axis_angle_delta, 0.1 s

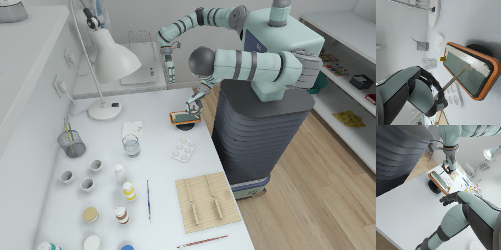R 416 -247 126, 0 0 -100, -1 100 0, 81, tips 13 -16 101, 18 94 102, 3 95 103. L 355 53 98, 0 59 -81, -100 1 0, 0, tips 15 -30 90, 17 -44 91, 5 -38 54. Base. Camera 547 694 756, -17 -66 -73, -98 21 4

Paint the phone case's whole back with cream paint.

right position: 0.0 0.0 0.0; thumb: 0.0 0.0 0.0; index: 0.0 0.1 0.0; middle: 0.0 0.0 0.0
left position: 4.9 0.0 -0.1; rotation: -0.29 -0.73 -0.62 0.1; thumb: 0.1 -0.3 -0.1; index: 0.0 0.4 -0.3; middle: 0.0 0.0 0.0
base: 0.0 0.0 0.0
